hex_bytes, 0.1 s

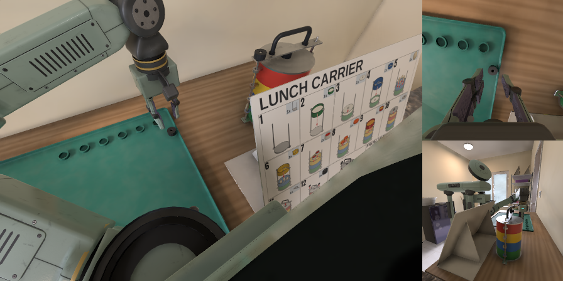R -117 357 332, 0 100 -1, 83 0 56, 38. Base. Head -33 55. Camera 437, 0 82 57, 100 0 0

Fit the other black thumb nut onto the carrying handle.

800800800800800800AFE7FE7FA803800800
